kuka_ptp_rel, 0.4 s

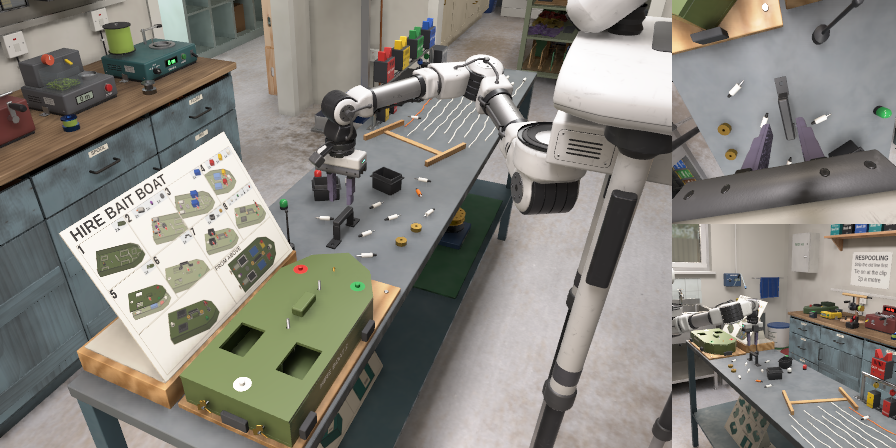R joints 59 106 -87 114 -74 86 -37, 682 -3 113, -1 0 -100, 100 3 -1, 34. Torso joints 629. Base. Camera 163 1028 790, 39 -74 -55, -89 -45 -2

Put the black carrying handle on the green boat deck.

PTP_REL {A1 1.04, A2 -0.09, A3 -0.38, A4 -0.42, A5 -0.25, A6 -0.02, A7 0.15}
